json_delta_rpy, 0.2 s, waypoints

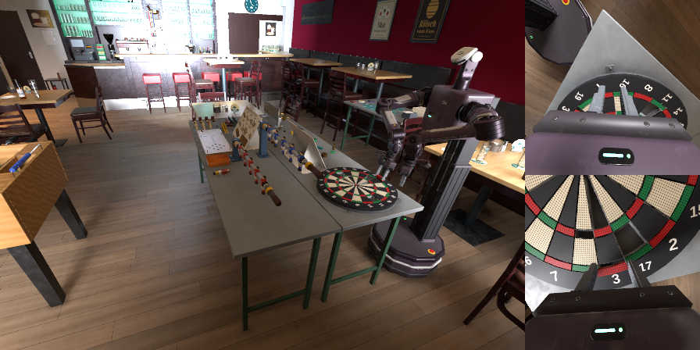R 414 81 70, 20 2 -98, 14 -99 0, 56. L 376 253 121, 0 -1 -100, 63 78 0, 27. Base. Camera 1231 1456 852, -3 -87 -50, -100 2 2

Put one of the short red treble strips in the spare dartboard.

{"right": {"position": {"x": 0.1, "y": -0.2, "z": -1.8}, "grip": 0.42}, "left": {"position": {"x": 0.1, "y": 0.1, "z": -0.1}}, "base": {"forward": -0.1, "left": 0.0, "turn_left": 0.0}}
